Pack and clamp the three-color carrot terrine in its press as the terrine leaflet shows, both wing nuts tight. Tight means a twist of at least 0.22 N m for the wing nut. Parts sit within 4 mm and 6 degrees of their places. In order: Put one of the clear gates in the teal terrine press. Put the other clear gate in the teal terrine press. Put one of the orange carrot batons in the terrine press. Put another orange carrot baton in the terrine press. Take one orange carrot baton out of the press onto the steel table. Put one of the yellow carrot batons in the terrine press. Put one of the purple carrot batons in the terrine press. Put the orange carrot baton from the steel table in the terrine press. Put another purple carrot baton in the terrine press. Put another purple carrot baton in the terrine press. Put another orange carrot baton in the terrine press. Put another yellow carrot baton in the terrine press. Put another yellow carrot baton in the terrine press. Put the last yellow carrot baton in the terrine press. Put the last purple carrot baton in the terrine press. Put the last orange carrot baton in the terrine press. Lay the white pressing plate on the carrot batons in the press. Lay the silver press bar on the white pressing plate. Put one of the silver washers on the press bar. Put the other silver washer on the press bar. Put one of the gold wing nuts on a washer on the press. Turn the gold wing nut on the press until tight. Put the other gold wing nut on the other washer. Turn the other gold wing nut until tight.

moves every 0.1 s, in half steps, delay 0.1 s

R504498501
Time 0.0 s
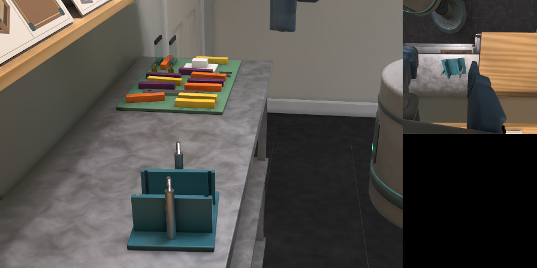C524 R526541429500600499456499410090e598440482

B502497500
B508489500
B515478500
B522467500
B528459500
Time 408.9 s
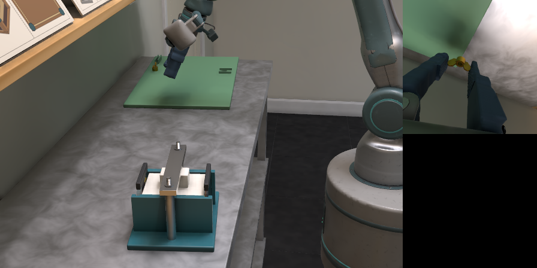C524 R476614606459591498508501400044e583522570

R509478377498492499500
R509478377497490500500
R509478377497490500500
R509478377498490499500
R510480375498492499500
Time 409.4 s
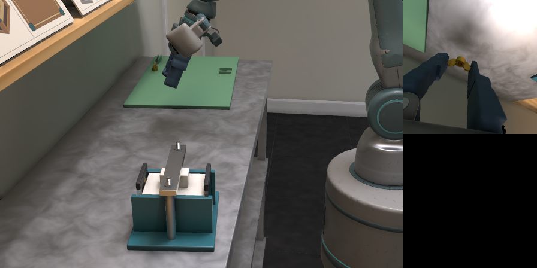C524 R478609572459591494516501401044e593519560

R510480375497492500500
R509478377497490500500
R509480377497490500500
R507482375499490502500
R507482375499490502500
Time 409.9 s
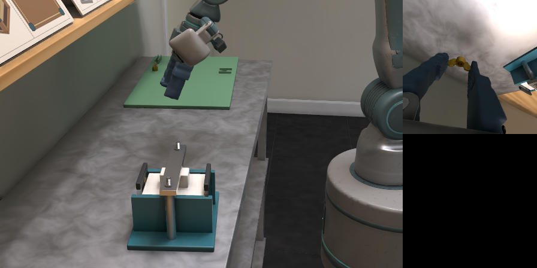C524 R481604538460591491524501403044e597519555

R507482375497492500500
R507484375497492500500
R506484374497490500500
R506486374497490500500
R507488375497492500500
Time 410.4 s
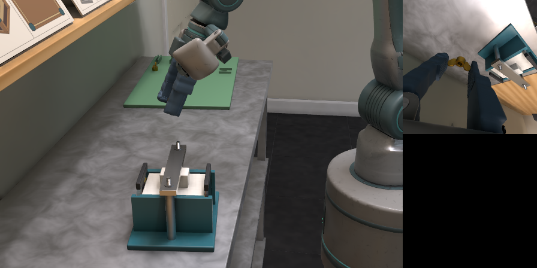C524 R483601504460591488531501405044e593520549

R506490374499492502500
R506494374499490502500
R504500373497490500500
R505502376497492500500
R504506386497492500500
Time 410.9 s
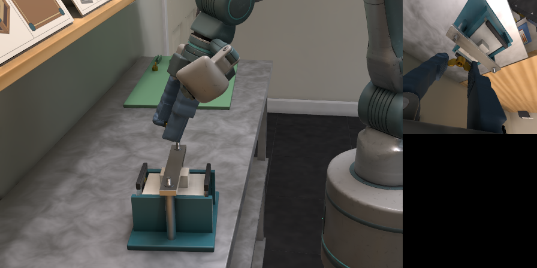C524 R484600470461591484539501408044e584523536

R503508400496492502500
R501508429
R502504456
R502500481499498502500
R502498494
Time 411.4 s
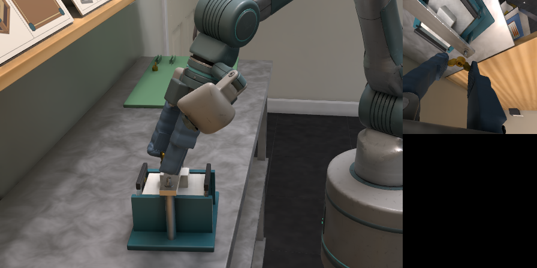C524 R485602447462591481543500410044e577529524

hold
hold
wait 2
R503496505
hold
hold
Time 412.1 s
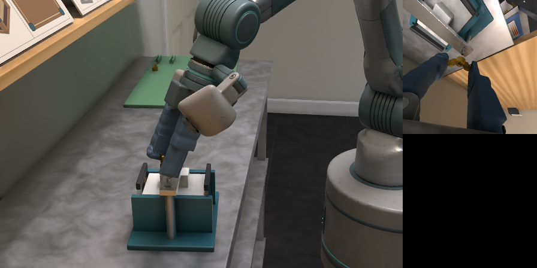C524 R485602446462590481544500410044e577529524

hold
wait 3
R504506501501500498500
R506514502
R504514501501502498500
R504510501
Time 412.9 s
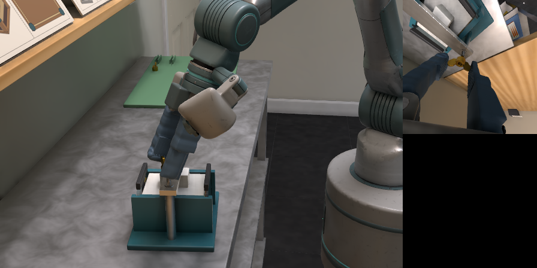C524 R485604447462591482544500410044e577529524

R504510501
R504508501
R503502500
hold
hold
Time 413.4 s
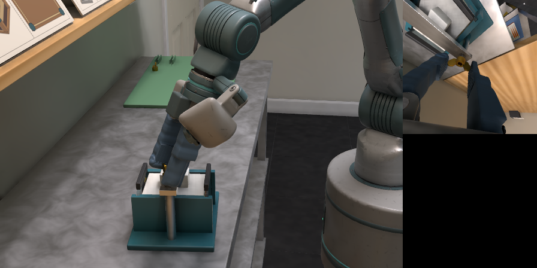C524 R485607447463591482543500410044e576530523

hold
R502502501
R502506501502504501500
R499506502502516501500
R494502501500526500500
R493502502500534500500
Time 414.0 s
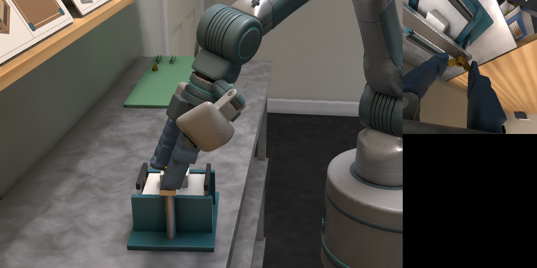C524 R485608447461591486535501407044e576530522

R492502501500540500500
R490500503500542500500
R492500504499542502500
R492500504499542502500
R491500505499540502500
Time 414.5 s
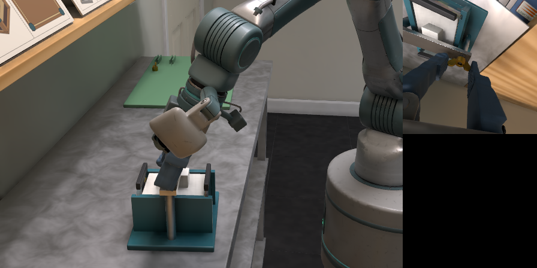C524 R483608447459591501499501400044e573534516

R493500505499534502500
R493500505500526503510
R496500505500514503500
hold
R499500502499500502500
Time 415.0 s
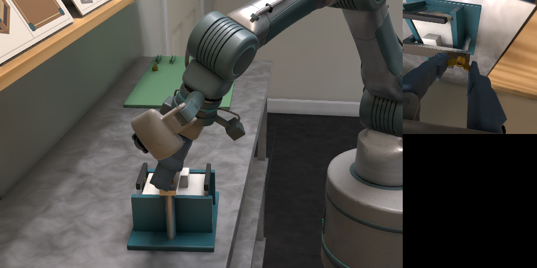C524 R482608448461591511475501403044e570538511

hold
hold
hold
hold
R504496501500500500536
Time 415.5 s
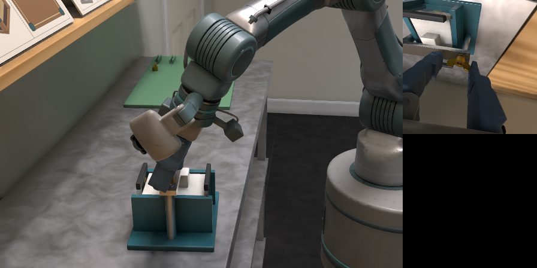C524 R481609448460591511475500403054e570538511

R504496498500500497500
R507494495498500493500
R512494494496500486500
R519492495493500477500
R527492496491500470500
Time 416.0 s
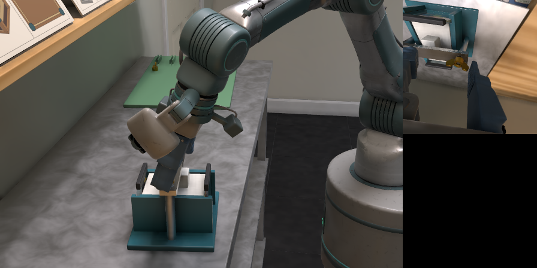C524 R483608446468594509475500403090e568539510

R528492494491500467500
R528490494491500467500
R526490493491498470500
R520492501493498477500
R513494510497500485500
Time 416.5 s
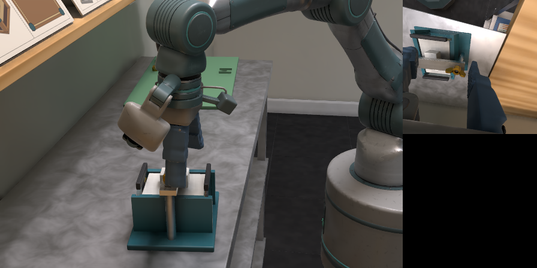C524 R489606445495600501476500403090e562544510

R505496519
R503498525
R503498518
hold
hold
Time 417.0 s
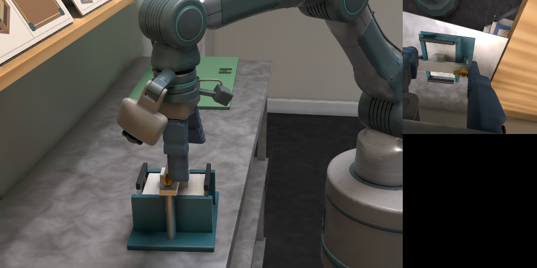C524 R490606449500600500476500403090e561543512

R470496502500492500500
R443496508500482500500
R437500524500478500500
R459500542500478500500
R498496550499480502500
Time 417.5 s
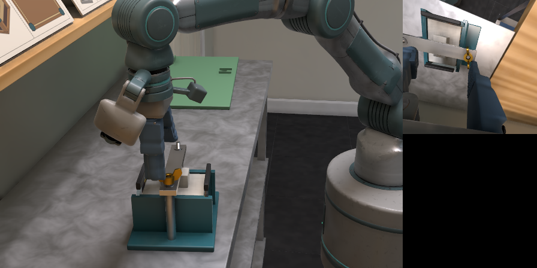C524 R479606452500600500488500401090e553549510

R531496548499480502500
R556496529500478500500
R569496504501478498500
R560498476503478500500
R535498459500478500500
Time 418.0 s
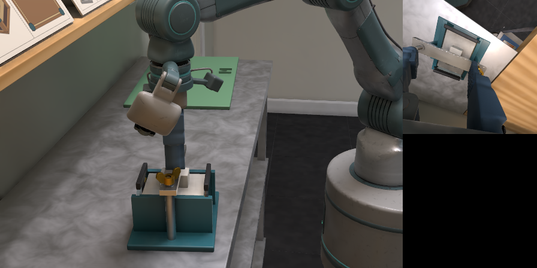C524 R489606459500600500508500400090e562539518

R497498452500478500500
R465498457500480500500
R444498473498480499500
R436500497498478499500
R452498525500478500500
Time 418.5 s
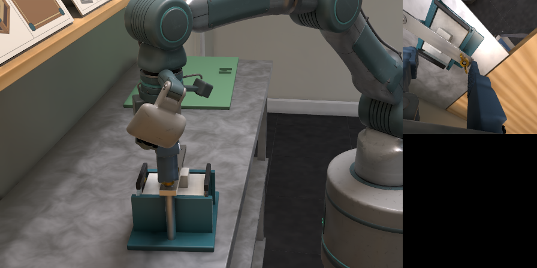C524 R483606449500600500528500404090e557547510

R479498545499480502500
R513496554499480502500
R543496552502478501500
R562496529502478501500
R564496500500480500500
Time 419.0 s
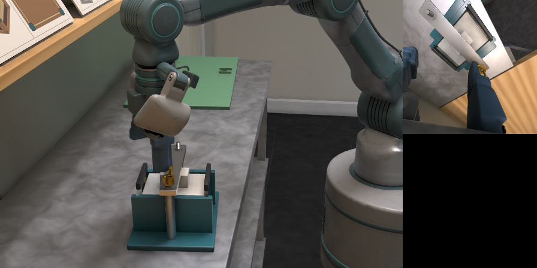C524 R483607459500600500547500412090e557543516

R542496472500480500500
R515498453500478500500
R482500445501478498500
R457498451500478500500
R444498473500480500500
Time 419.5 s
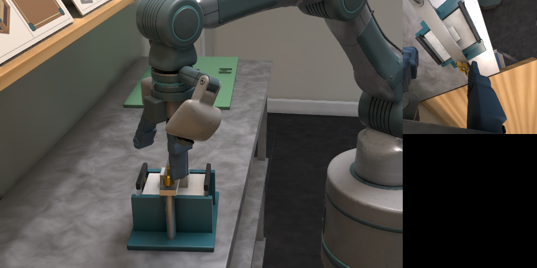C524 R487606450500600500564500423090e560543513

R447498506500480500500
R468498536497480500500
R493498556499478502500
R523496562499478502500
R545496549500480500500
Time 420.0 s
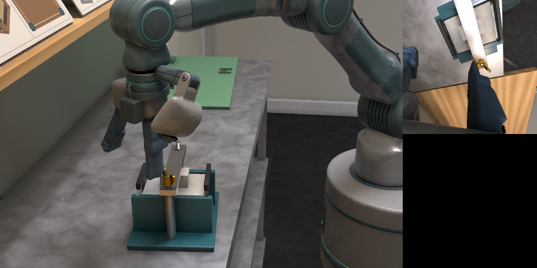C524 R479607455500600500578500438090e553548512

R555496521500480500500
R553496488500478500500
R531498458500478500500
R507498439501480498500
R479498440501480498500
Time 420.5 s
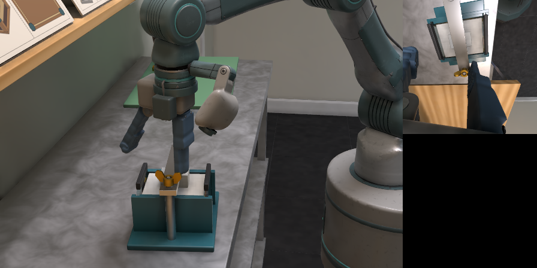C524 R489607455500600500589500454090e562539517

R459498452500478500500
R450500488500478500500
R457498522498480499500
R474498551499480502500
R498498567499478502500
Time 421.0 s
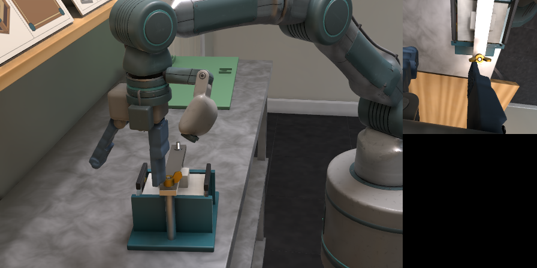C524 R479607449501600500596499473090e552552508

R527496560499478502500
R544496541500480500480
R549496503502480501500
R544496474502480501468
R538496472500486500500
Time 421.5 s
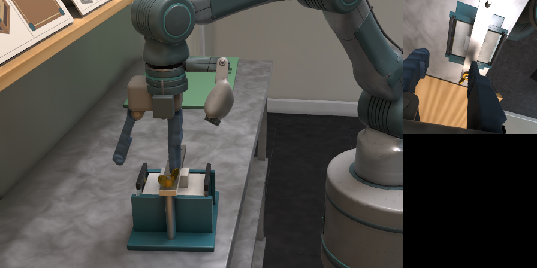C524 R486607458499600500600501493064e560540518

R534492486
R522490495
R512490492
R505494491
hold
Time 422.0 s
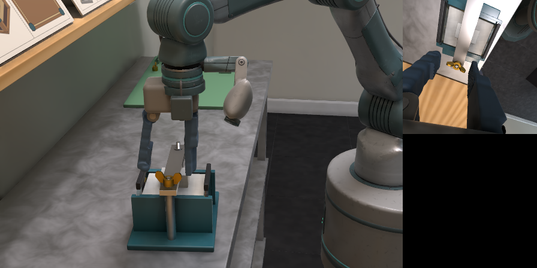C524 R492606454500600500600500497058e564538517

hold
hold
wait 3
R500502497500508500500
R498506493500518500500
R499510489500522500500
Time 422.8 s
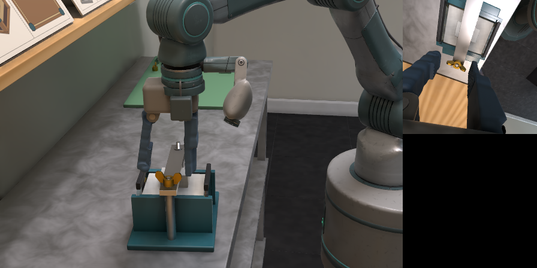C524 R492606454500600500600500494058e564539516

R499510489500522500500
R495510493500516500500
R494510498500508500500
hold
R499502502
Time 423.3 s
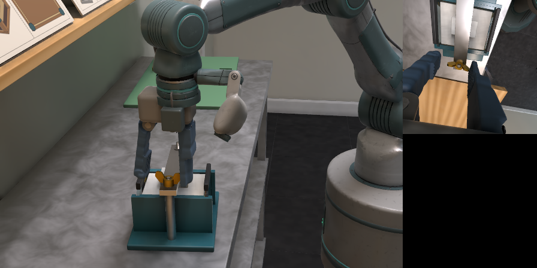C524 R490609451501600500598499479058e562542514

R499500502499500502460
R498500503499500502460
R498498503502500501460
R499498504502500501500
R500498503499500502460
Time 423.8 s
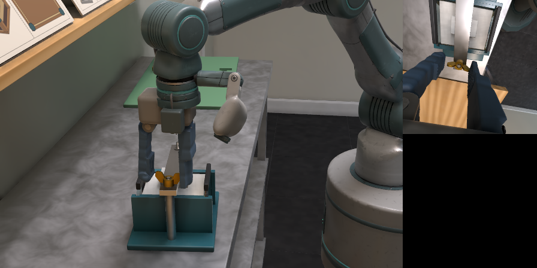C524 R490610451500600500598500478045e561542514

R500498503499500502490
R500498503502500501490
R500498503502500501490
hold
hold
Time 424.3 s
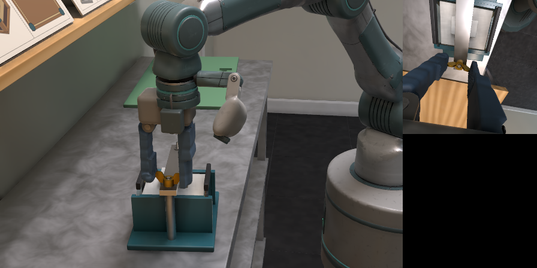C524 R490610451500600500598500478044e561542514

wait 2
R497498500499516502500
R497498498499532502500
R497498495502538501500
R495498496502538501500
R495498496499538502500
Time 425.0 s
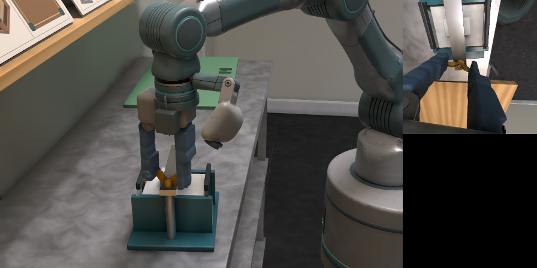C524 R490610450501600500590499457044e561543513

R495498496499538502500
R495498496500538503500
R494498498500538503500
R494498498500538503500
R494498498500538503500
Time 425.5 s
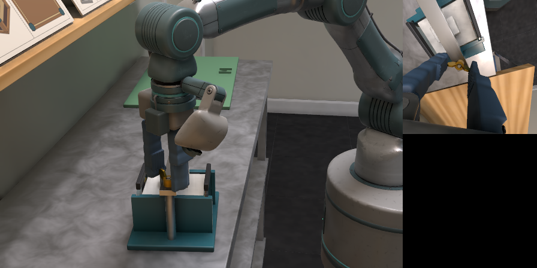C524 R489610448501600500569499428044e559544511

R493498497500538503500
R491498498500538503500
R491498498500538503500
R491498498500538503500
R490498500500538503500
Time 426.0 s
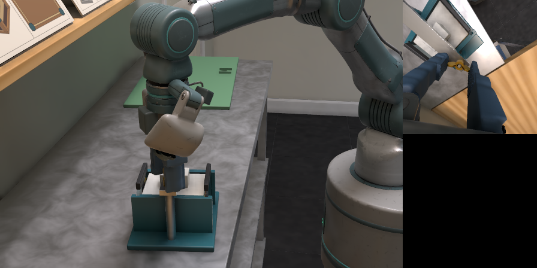C524 R487610447501600499539499408044e558546510

R490498500500538503500
R492498501502538504500
R492498501503538502500
R492498501502540501500
R492496501499538502500
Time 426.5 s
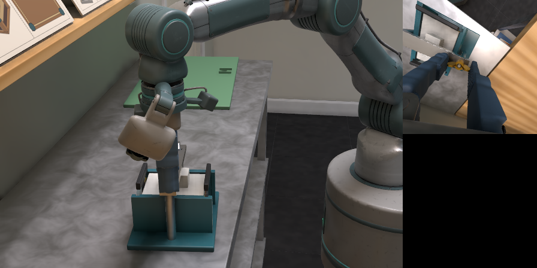C524 R485610447501600500505500400044e556548509

R496496502499524502500
R499496502
hold
hold
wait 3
R499496502500512503500
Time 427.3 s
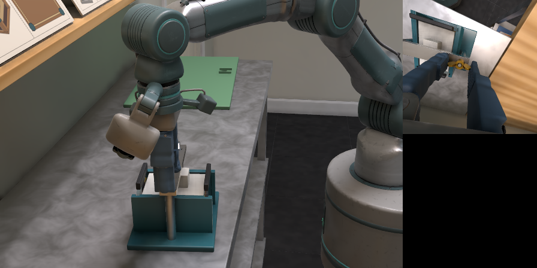C524 R484610447501600500491500400044e555549509

R499496502500524503500
R498496503500530500500
R499496502500528500500
R500496500500516500500
R503496500
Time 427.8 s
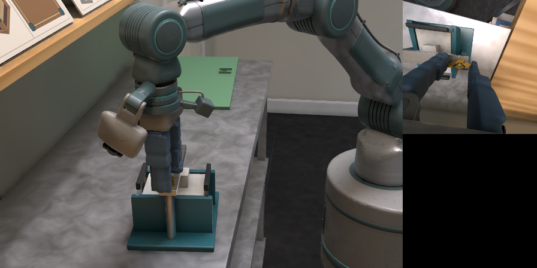C524 R482610447500600500473500404043e555549509

hold
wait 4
R504496498500502500513
hold
hold
hold
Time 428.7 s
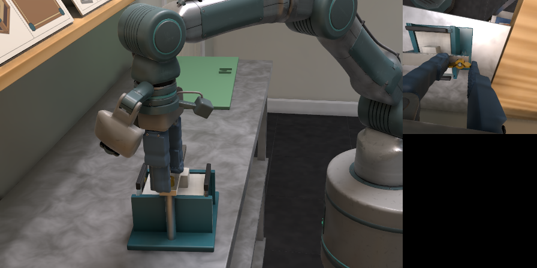C524 R482610447500600500470500405046e554550509

hold
hold
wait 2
R503482500
R501466498
R503454500
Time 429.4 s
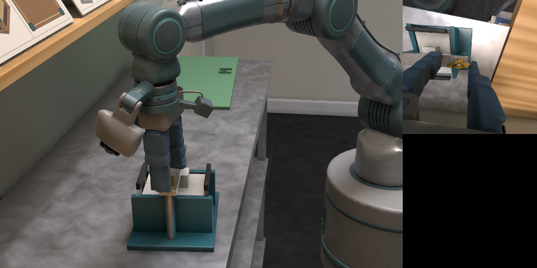C524 R482609447500600500470500405056e554550509

R502452507
R500464526500498503500
R497482552499498504500
R496488582501498506500
R492490606501498506500
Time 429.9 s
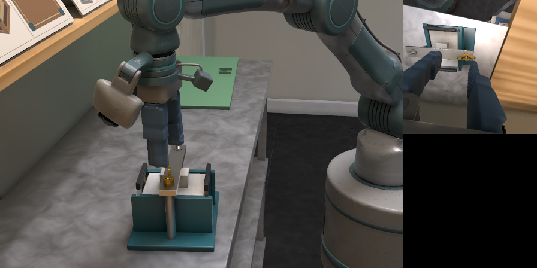C524 R482600452499600500471499404056e556547512

R492494619501498508500
R491496623501498508500
R493500625501496508500
R491504626503496510500
R493506627503498510500
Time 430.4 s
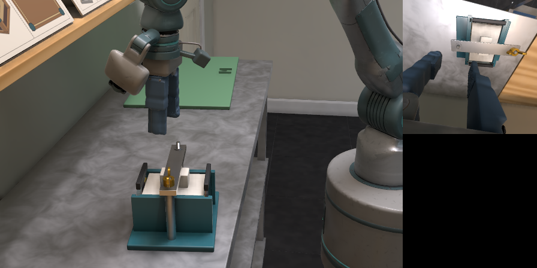C524 R478599483492600500474497404056e566532531

R493506627503498510500
R493508627504498508500
R494508626504498508500
R493510625504498508500
R493512625503498510500
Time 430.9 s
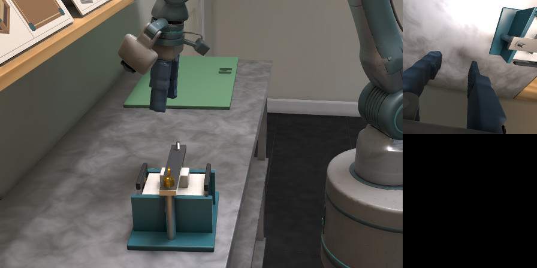C524 R476602518483599501476497403056e576524546

R493512625503496510500
R493512627504496508500
R491512626504498508500
R493514625504498508497
R493514625503498510500
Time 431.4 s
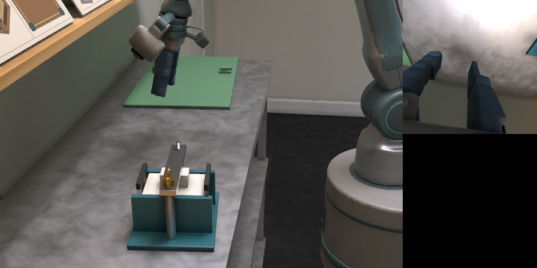C524 R473606552476597501479496402056e581522555

R491514626503498510500
R491514626505498509500
R493516625505498509500
R493516625503498510500
R491516626503498510500
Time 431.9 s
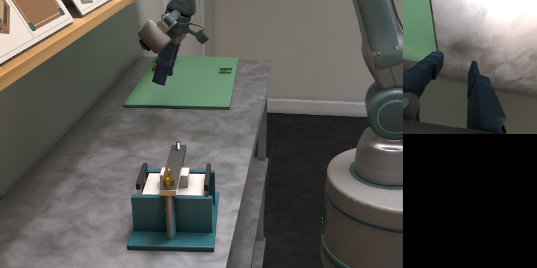C524 R470611586467595503482497402053e580523564

R491516626504498508500
R491516626504498508500
R491516626505498509500
R491516623504498511500
R491514623503498510500
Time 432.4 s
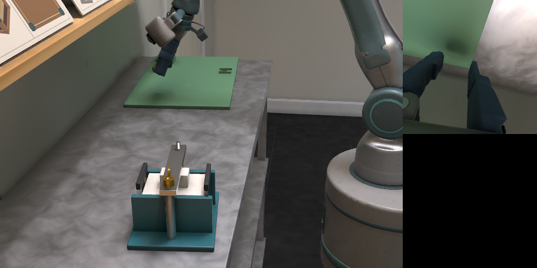C524 R468616621460592504485497401053e574527576

R490514625504498508500
R491516623505498509500
R491516623504500511500
R491516623504500511500
R492516622504498508500
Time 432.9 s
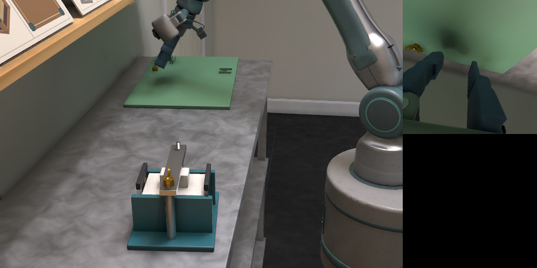C524 R465621655452588505487498401053e566536594

R493514612504498508500
R493512599504498508500
R494508572504500508500
R496504543
R499498517
